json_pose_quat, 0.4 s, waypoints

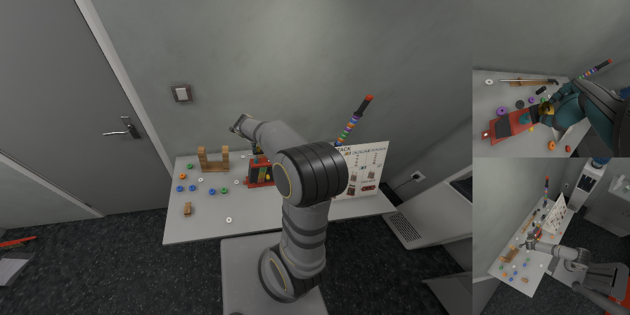R 506 -8 281, 0 0 -100, 59 -81 1, 12, tips 11 22 104, 13 56 105, 5 38 52. Base. Camera 17 150 791, 66 -8 -75, -12 -99 0
{"arm": {"position": [0.506, -0.008, 0.281], "rotation": [0.003, 0.951, 0.310, 0.001], "gripper": 0.012, "thumb": [0.011, 0.022, 0.104], "index": [0.013, 0.056, 0.105], "middle": [0.005, 0.038, 0.052]}, "base": [0.000, 0.000, 0.000]}

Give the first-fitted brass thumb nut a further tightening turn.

{"arm": {"position": [0.504, -0.008, 0.296], "rotation": [0.003, 0.951, 0.310, -0.001], "gripper": 0.016, "thumb": [0.011, 0.019, 0.104], "index": [0.013, 0.058, 0.105]}}
